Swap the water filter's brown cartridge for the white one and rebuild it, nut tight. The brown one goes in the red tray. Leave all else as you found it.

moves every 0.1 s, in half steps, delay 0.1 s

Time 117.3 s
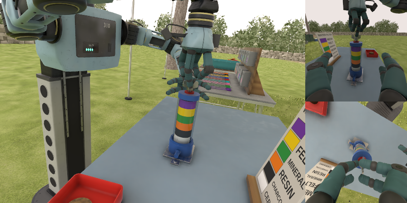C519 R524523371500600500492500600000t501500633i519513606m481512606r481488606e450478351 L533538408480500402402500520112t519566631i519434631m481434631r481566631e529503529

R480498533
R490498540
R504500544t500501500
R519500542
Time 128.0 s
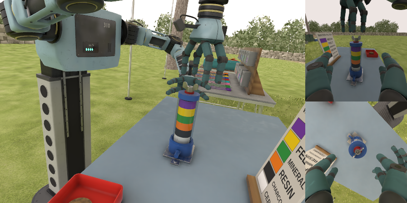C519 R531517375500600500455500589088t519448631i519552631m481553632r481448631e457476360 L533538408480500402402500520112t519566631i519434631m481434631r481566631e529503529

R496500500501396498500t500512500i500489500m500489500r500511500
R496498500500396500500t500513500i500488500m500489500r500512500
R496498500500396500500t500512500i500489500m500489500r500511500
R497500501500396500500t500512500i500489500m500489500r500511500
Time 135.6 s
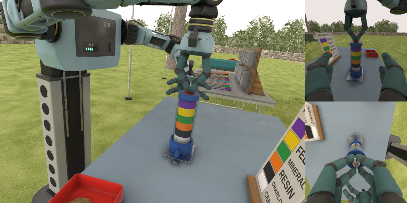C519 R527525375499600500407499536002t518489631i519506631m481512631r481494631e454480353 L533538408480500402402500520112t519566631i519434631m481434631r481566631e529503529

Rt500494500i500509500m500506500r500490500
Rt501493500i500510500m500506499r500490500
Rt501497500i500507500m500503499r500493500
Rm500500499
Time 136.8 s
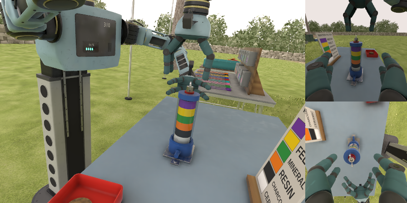C519 R519514373500600500407500537105t519438632i519560632m481559632r481440632e448476349 L533538408480500402402500520112t519566631i519434631m481434631r481566631e529503529

R414446484t500496499m500507499e439476461
R419450484e437466469
R433458488
R450470491
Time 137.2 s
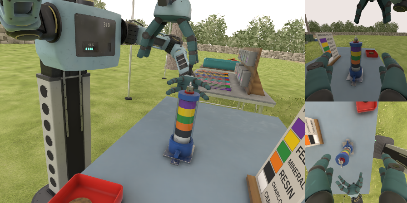C519 R506505371501600500407500537112t519434631i519566631m481566631r481434631e437471343 L533538408480500402402500520112t519566631i519434631m481434631r481566631e529503529

R470482496
R485492498
hold
hold
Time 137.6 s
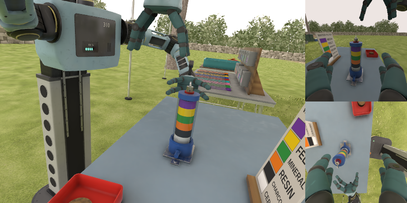C519 R502503370500600500407500537112t519434631i519567631m481566631r481434631e434470342 L533538408480500402402500520112t519566631i519434631m481434631r481566631e529503529

hold
hold
hold
hold
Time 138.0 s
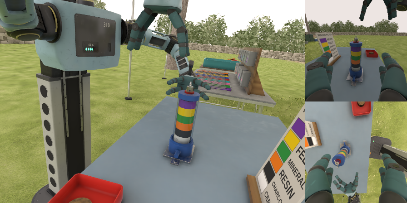C519 R502503370500600500407499537112t519434631i519567631m481566631r481434631e434470342 L533538408480500402402500520112t519566631i519434631m481434631r481566631e529503529

hold
hold
hold
hold
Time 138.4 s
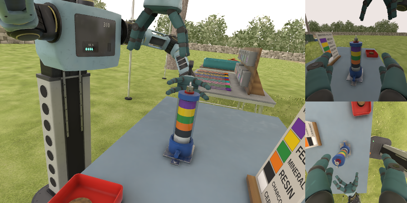C519 R502503370499600500407499537112t519434631i519567631m481566631r481434631e434470342 L533538408480500402402500520112t519566631i519434631m481434631r481566631e529503529

done
